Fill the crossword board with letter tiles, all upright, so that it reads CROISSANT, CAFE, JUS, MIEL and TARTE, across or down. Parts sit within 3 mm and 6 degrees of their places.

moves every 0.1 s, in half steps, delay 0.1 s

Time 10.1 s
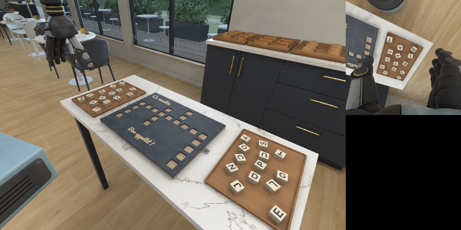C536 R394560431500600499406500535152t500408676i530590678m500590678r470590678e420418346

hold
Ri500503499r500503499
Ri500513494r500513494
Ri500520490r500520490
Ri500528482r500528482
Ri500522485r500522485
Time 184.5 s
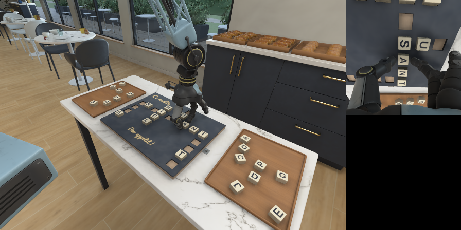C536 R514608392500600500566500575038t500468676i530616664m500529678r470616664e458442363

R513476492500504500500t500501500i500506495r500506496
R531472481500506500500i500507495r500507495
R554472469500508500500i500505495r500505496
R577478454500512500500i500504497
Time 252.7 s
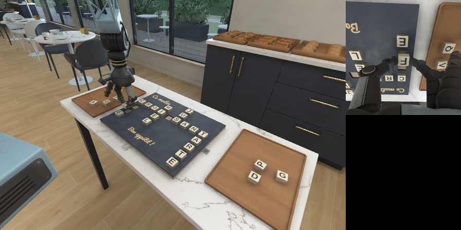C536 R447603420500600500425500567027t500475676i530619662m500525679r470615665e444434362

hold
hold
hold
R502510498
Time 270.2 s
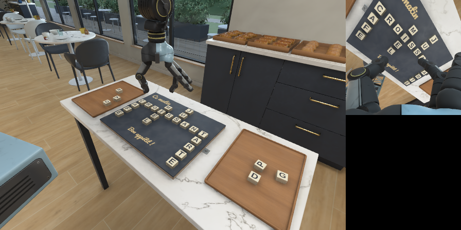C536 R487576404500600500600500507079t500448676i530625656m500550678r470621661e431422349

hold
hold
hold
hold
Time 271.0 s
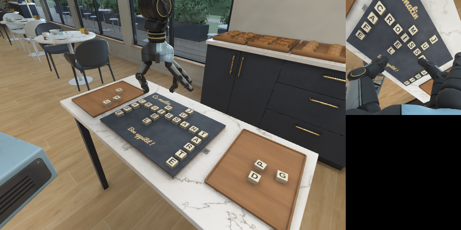C536 R487575404500600500600500507079t500448676i530625657m500550678r470621660e431422349

done
